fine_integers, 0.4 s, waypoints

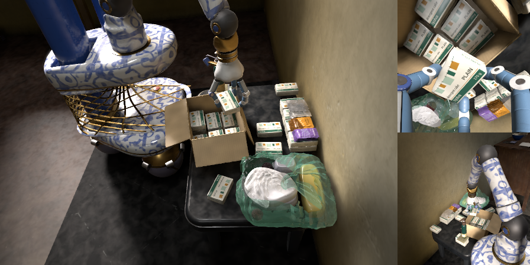R 426 -278 156, 2 -8 -100, 95 30 0, 63, tips 0 -45 147, 31 19 146, -31 19 146. Base. Camera 414 -1022 777, -11 70 -71, 99 2 -13
42605,-27756,15552,18162,24824,-740,6258,0,-4527,14684,3086,1873,14576,-3125,1886,14571,0,0,0

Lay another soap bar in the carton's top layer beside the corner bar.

36324,-31606,15532,20464,22957,-736,4715,0,-2989,14388,2894,891,14386,-2891,845,14370,3,-6,0
